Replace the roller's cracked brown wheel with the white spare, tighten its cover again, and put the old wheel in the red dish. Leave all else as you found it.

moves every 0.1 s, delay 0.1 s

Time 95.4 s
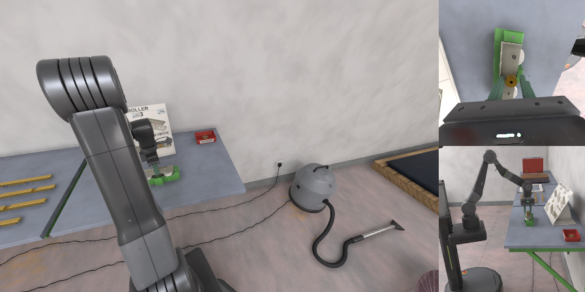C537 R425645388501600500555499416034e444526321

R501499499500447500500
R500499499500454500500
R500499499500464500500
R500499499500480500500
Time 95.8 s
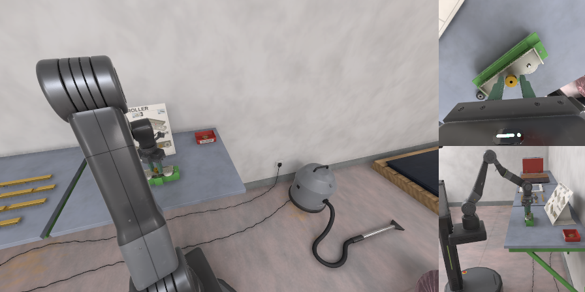C537 R426645388501600500598499479034e444526321

hold
hold
R501499499500500501466
hold
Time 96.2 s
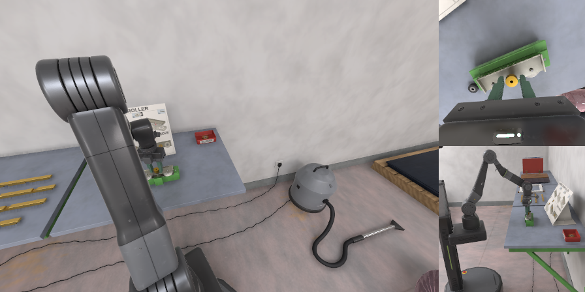C537 R425645388501600500600499496034e444526321

R501500499500500500500
R500500499
hold
hold
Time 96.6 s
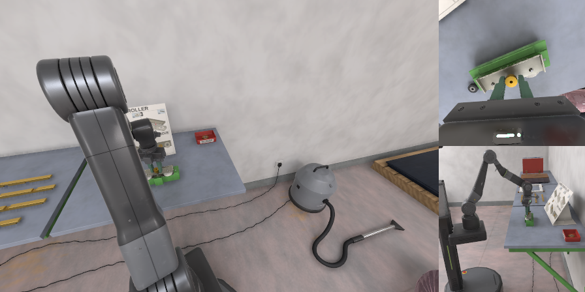C537 R425645388500600500600500497023e444526321

R501499499500503500500
R501499499500514500500
R501499499500528500500
R501499499500542500500
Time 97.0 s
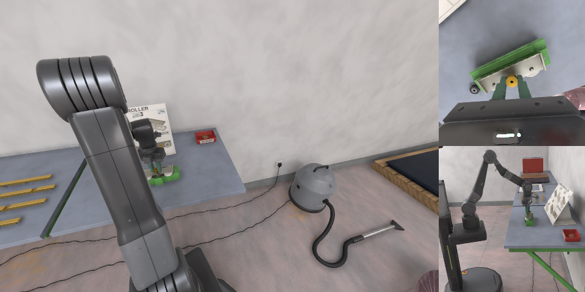C537 R426645388500600500599500487023e444526321

R501499499500551500500
R501499499500554500500
R502499499500555500500
R502499499500555499500
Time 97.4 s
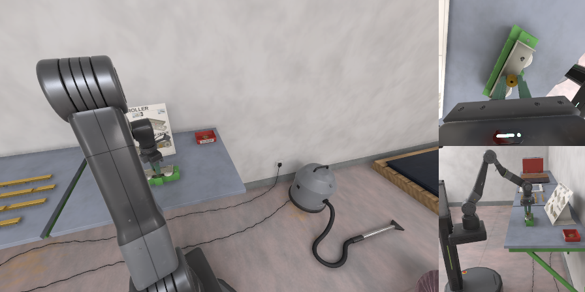C537 R425645388500600500574500433023e444526321

R502499499500555499500
R502499498500556499500
R502499498500556499500
R502499498500555499500
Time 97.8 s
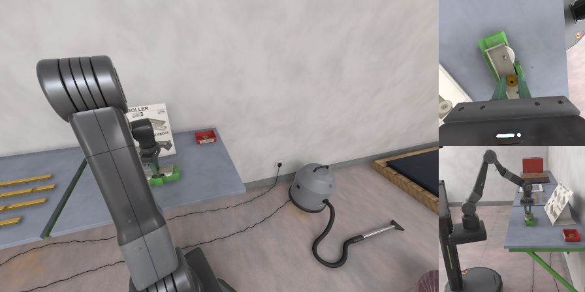C537 R425645388500600500490500400023e444526321

R502499498499555499500
R502499498499555499500
R502499497500555499500
R502499497500555499500
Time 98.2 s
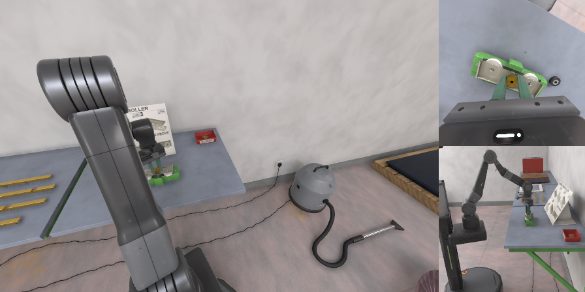C537 R425645388500600500420500440023e444526321

R502499497499555499500
R501499497499555499500
R501499497499555499500
R501499497499555499500
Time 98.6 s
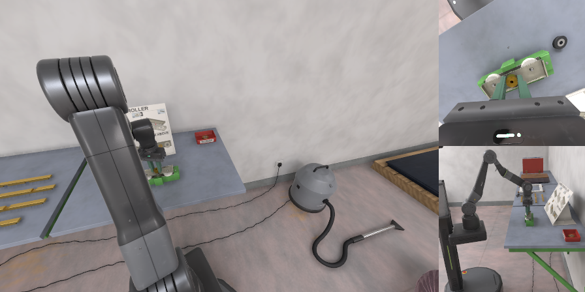C537 R426645388500600500402500518023e444526321

R501499497499556499500
R500499497500556499500
R500498497500555499500
R500498497500555499500
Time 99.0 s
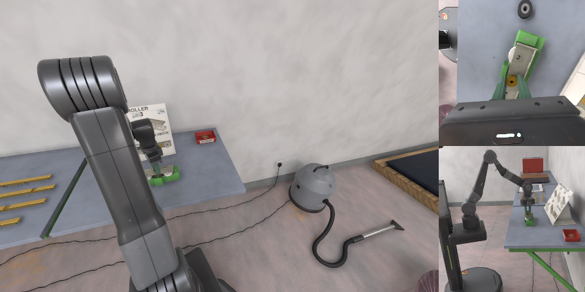C537 R426645388500600500448500585023e444526321

R500499498500555500500
R500499498500555500500
R500498498500554499500
R500498498500546499500
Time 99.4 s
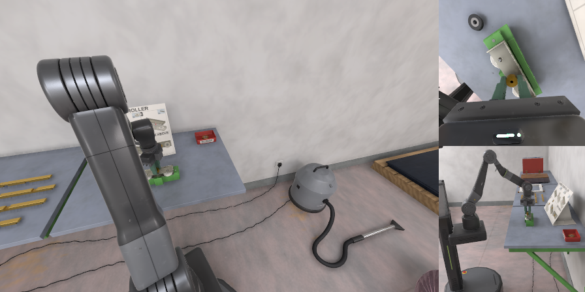C537 R426645388500600500528500596023e444526321

R500498499500535500500
R500498499500520500500
hold
hold
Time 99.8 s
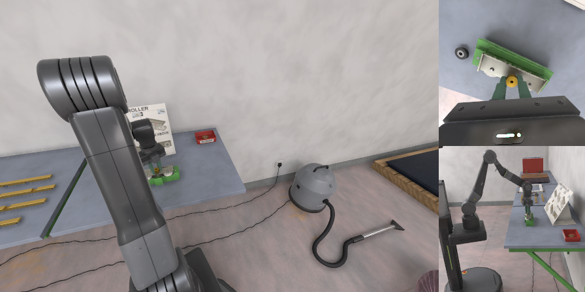C537 R426645388500600500572500569023e444526321

hold
R501498499500500500500
R501498499500500500511
hold
hold
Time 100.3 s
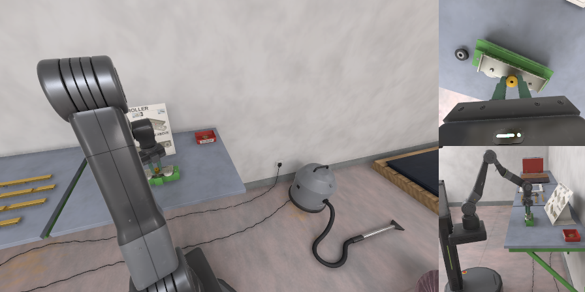C537 R426645388500600500573500568023e444526321

hold
R500500499500498500500
R500500499500486500500
R500500499500472500500
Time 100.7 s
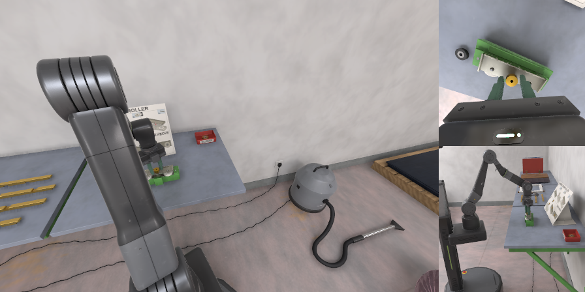C537 R426645388500600500572500569034e444526321

R500499499500459500500
R500499499500450500500
R501499499500446500500
R501500499500445500500
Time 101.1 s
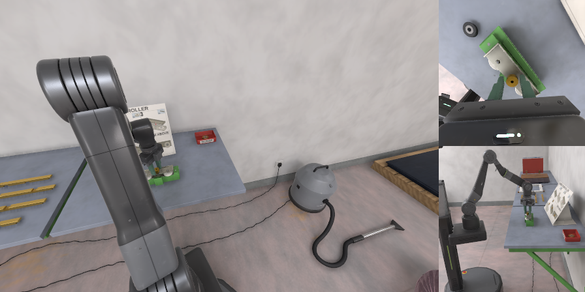C537 R425645388500600500523500597034e444526321

R501500499500445500500
R500499499500445500500
R500499499500445500500
R500499499499445500500
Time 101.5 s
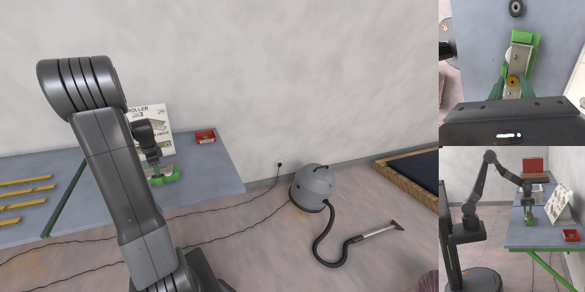C537 R426645388501600500452500588034e444526321

R501499499499446500500
R501499499500446500500
R501499499500445500500
R500499499500445500500
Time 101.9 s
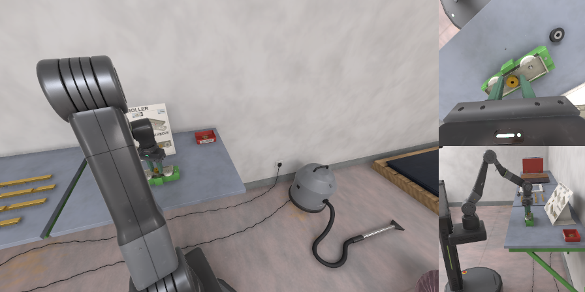C537 R426645388501600500401501514034e444526321

R500500499500446500500
R500500499499445500500
R501499499499445500500
R501499499500446500500
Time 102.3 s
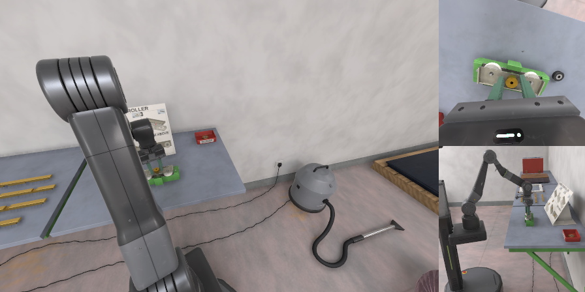C537 R426645388501600500417501444034e444526321

R500499499500446500500
R500499499500445500500
R500499499500445501500
R501499499500445501500
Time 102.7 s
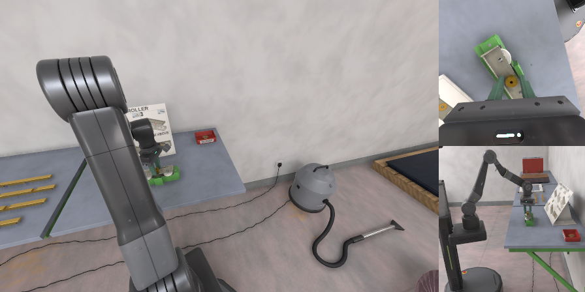C537 R426645388501600500496500400034e444526321

R501499499500445500500
R500500499500445500500
R500500499500446500500
R500499499500447500500
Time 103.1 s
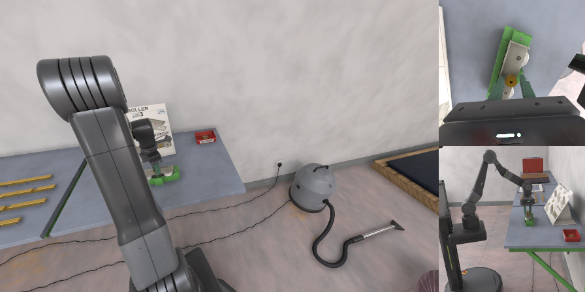C537 R426645388500600500571500430034e444526321

R500499499500454500500
R501499499500464500500
R501499499500480500500
hold
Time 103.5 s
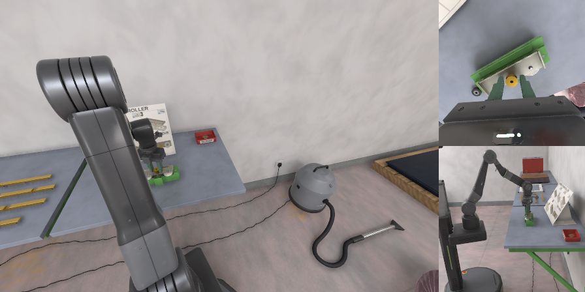C537 R425645388501600500599499485034e444526321

hold
R500500499500500500466
hold
hold
hold
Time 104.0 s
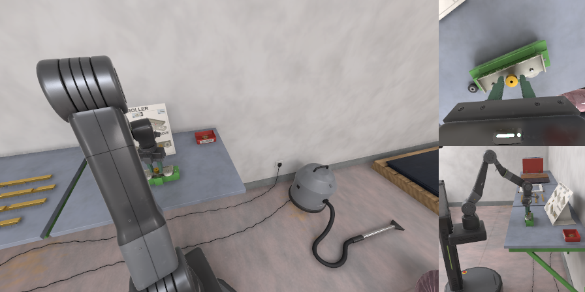C537 R426645388501600500600499497034e444526321

hold
R501499499
R501499499500502500500
R501499499500514500500
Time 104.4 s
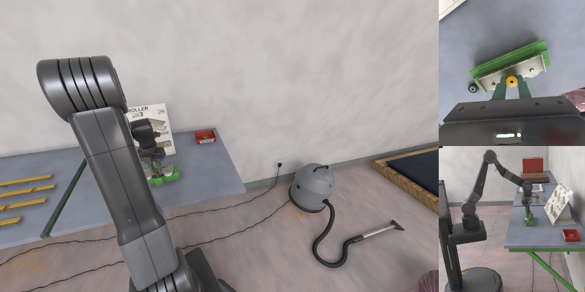C537 R425645388501600500600499496023e444526321

R501499499501529500500
R501499499501542500500
R501499499500550500500
R501499499500554500500
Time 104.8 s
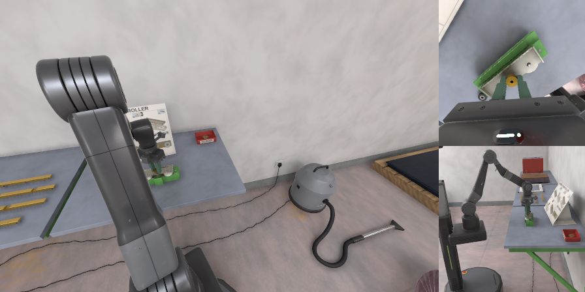C537 R425645388500600500591500458023e444526321

R501499499500555500500
R502499499500555499500
R502499499500555499500
R502499498500555499500
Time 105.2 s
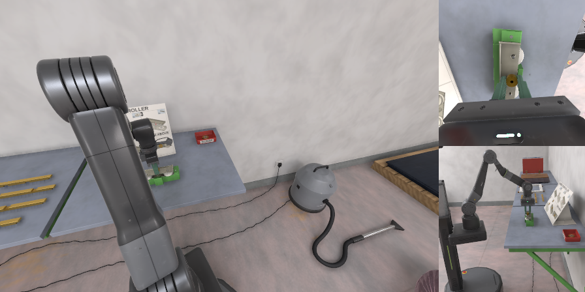C537 R425645388500600500541500409023e444526321

R502499498500555499500
R502499498500555499500
R502499498500555499500
R502499498499555499500
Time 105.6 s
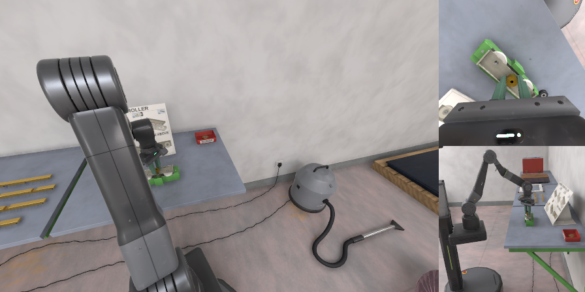C537 R425645388499600500460500408023e444526321

R502499498499555499500
R502499497499555499500
R501499497500555499500
R501498497500555499500
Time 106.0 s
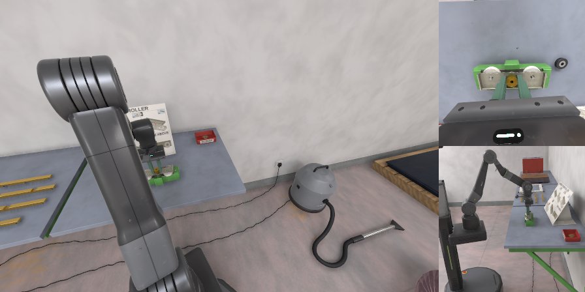C537 R426645388499600500403499478023e444526321

R501499497499555499500
R501499497499555499500
R501498497499555499500
R501498497499555499500
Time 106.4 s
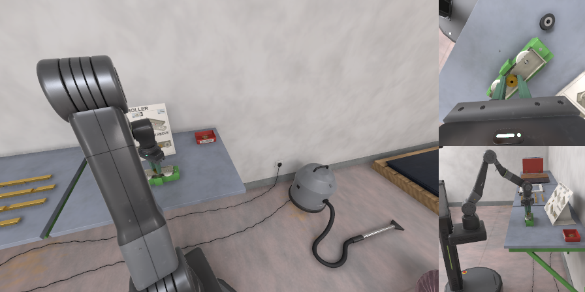C537 R426645388500600500418500557023e444526321

R500498497500555499500
R500498497500554499500
R500498498500554500500
R500499498499555500500
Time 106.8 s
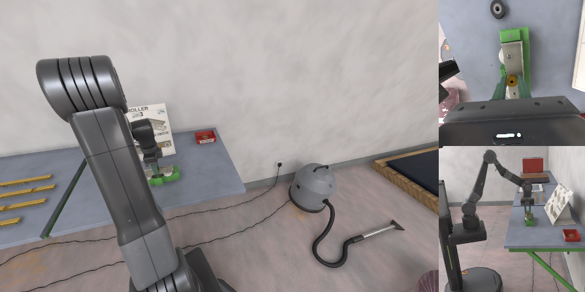C537 R426645388500600501476500597023e444526321

R500498498500554500500
R500498498500546500500
R500498498500536500500
R500498499500520500500
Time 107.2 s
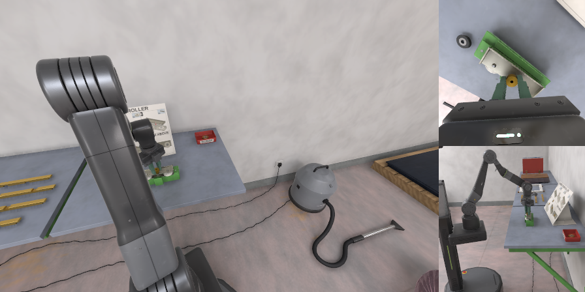C537 R426645388500600500560500580023e444526321

R501498499500507500500
hold
hold
R500498499500500500511
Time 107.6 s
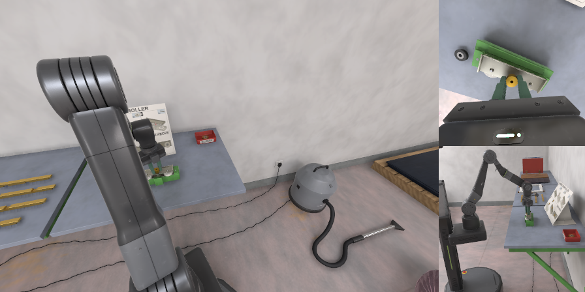C537 R426645388500600500573500568023e444526321

hold
hold
hold
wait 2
R500500499500497500500
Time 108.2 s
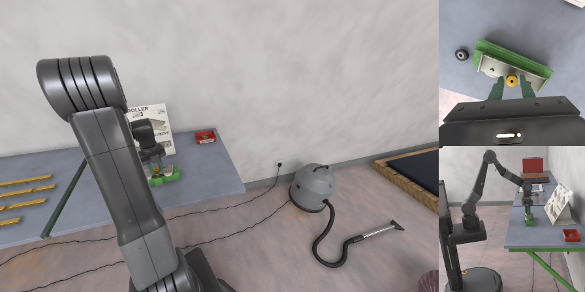C537 R426645388500600500573500568034e444526321

R501500499500486500500
R501499499500474500500
R500499499500462500500
R500499499500454500500
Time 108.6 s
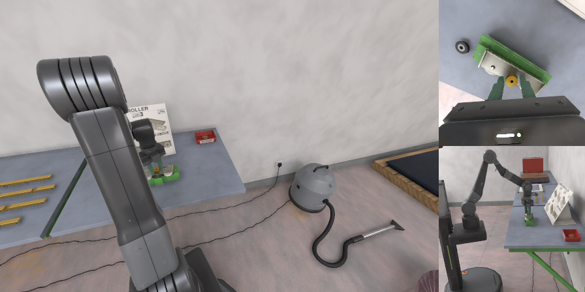C537 R426645388500600500558500582034e444526321

R501500499500450500500
R501499499500449500500
R500499499500450500500
R500499499500450500500
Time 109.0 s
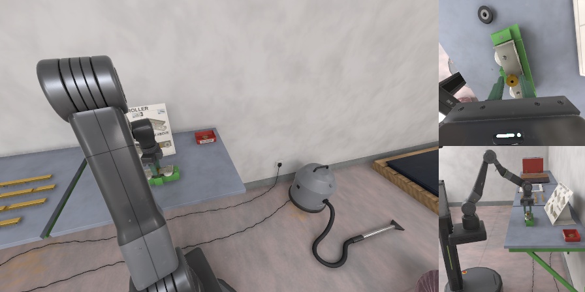C537 R426645388500600500488500599034e444526321

R500500499499449500500
R501499499499449500500
R501499499500450500500
R500499498500450500500
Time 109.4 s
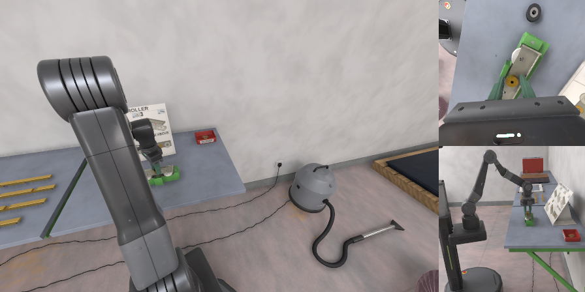C537 R426645388500600499423501563034e444526321

R500499499500450500500
R500499499500449500500
R501500499500449500500
R501500499500450500500
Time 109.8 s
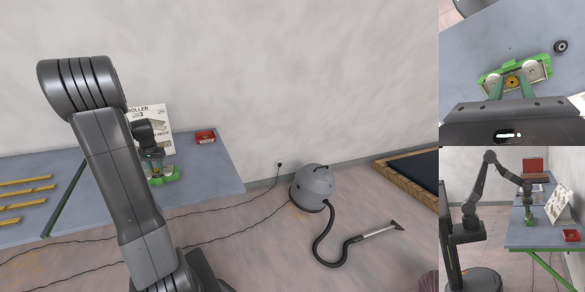C537 R426645388501600500400501492034e444526321

R501499499500450500500
R500499499500449500500
R500499499500449500500
R500499499500451500500
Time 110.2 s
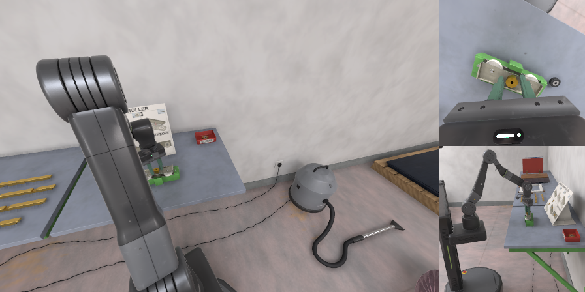C537 R426645388501600500434500425034e444526321

R500499499500458500500
R501499499500467500500
R501499499500482500500
R501500499500494500500
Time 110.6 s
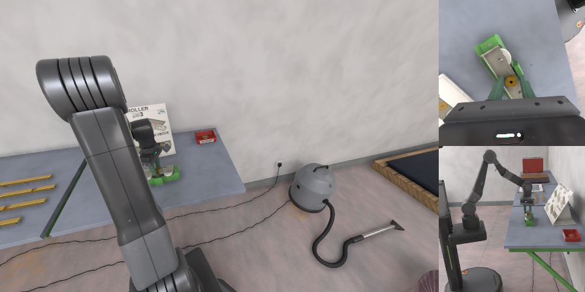C537 R426645388500600500491500400034e444526321

R500500499
hold
R500499499500500500466
hold
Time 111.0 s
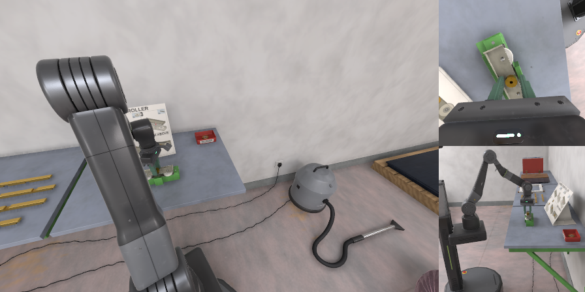C537 R426645388501600500497500400034e444526321

hold
hold
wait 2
R501499498500503500500
R501499498500515500500
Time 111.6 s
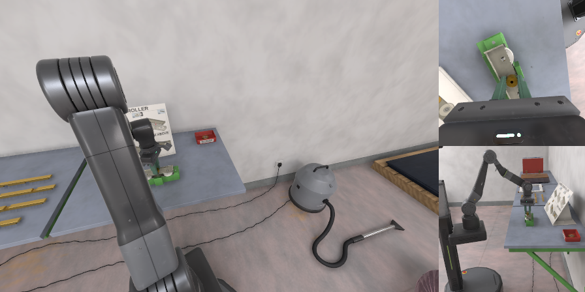C537 R426645388501600500497500400023e444526321

R501499499500528500500
R501499499500541500500
R501499499500550500500
R501499499500553499500
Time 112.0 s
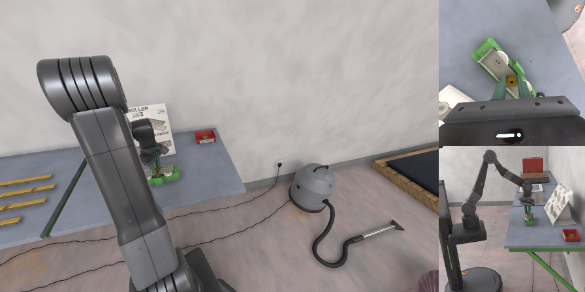C537 R426645388500600500459500409023e444526321

R501499499500554499500
R501499499500554499500
R501499499501554499500
R501499499501554499500
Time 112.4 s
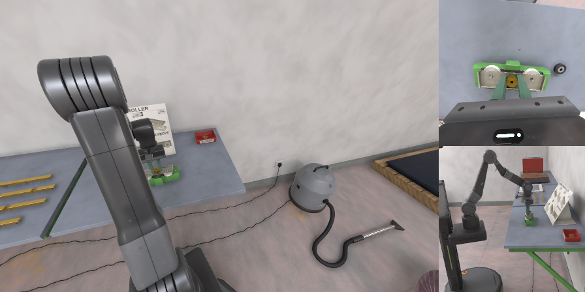C537 R426645388500600499409500458023e444526321

R501499498500553499500
R501499498500553499500
R501499498500554499500
R501499498500554499500
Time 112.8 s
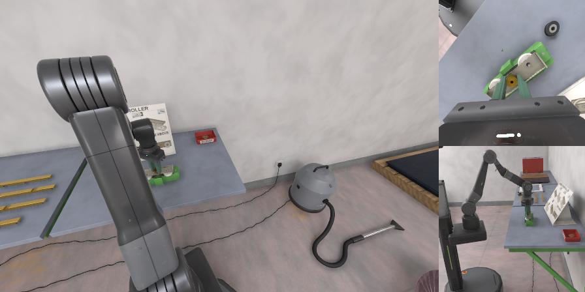C537 R425645388500600500407500537023e444526321

R501499498500552499500
R501499498500545499500
R501499498500538499500
R501499498500535499500
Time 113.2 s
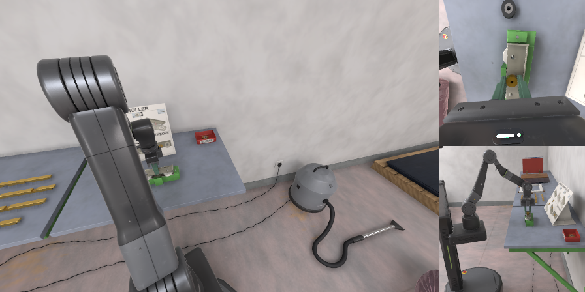C537 R425645388499600500468500595023e444526321

R501499498500535499500
R501499498499535499500
R501499498499534499500
R501499498500532499500
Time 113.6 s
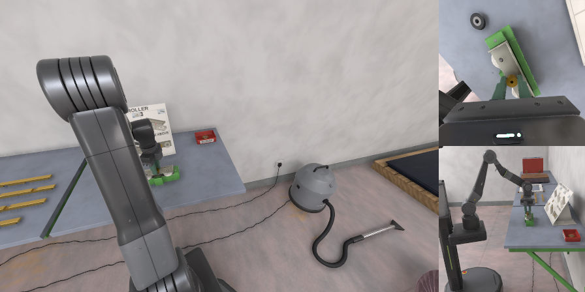C537 R425645388500600500519500598023e444526321

R502499498500530499500
R502499498500527500500
R501499498500523500500
R501499498500515500500
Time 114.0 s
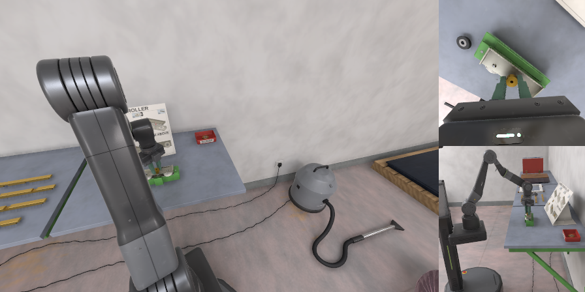C537 R426645388500600500558500581023e444526321

hold
hold
R500499499500502500540
R500499499500501500540
R500499499500501500540
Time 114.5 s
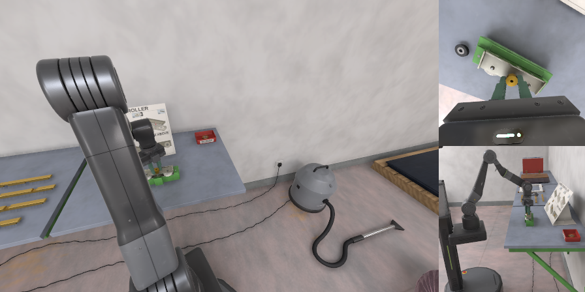C537 R426645388500600500567500574024e444526321

R500499499500501500540
R500499499500501500533
hold
hold
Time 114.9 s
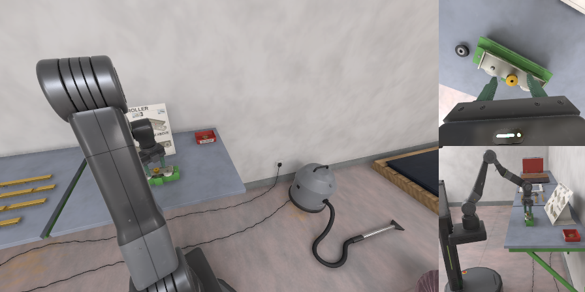C537 R425645388500600500568500573064e444526321

hold
hold
hold
R501498499
R501491499
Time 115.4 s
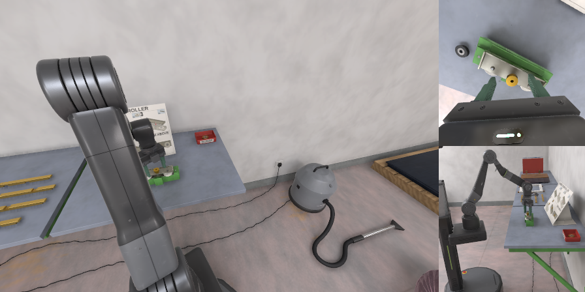C537 R425645388500600500568500573070e444526321

R501482498501500500500
R502470494505500502500
R504460489510500504500
R507458483516500507500
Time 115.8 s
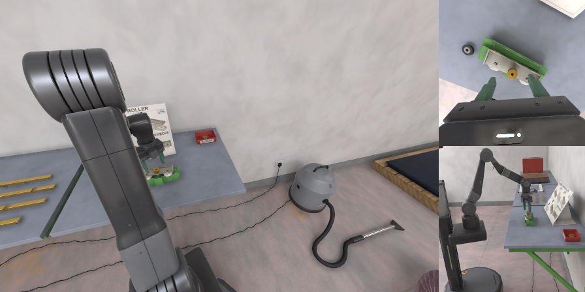C537 R426635387498600505568497573070e447522315

R508462480519500508500
R506471483516500507500
R504481489511500504500
R502492495506500502500
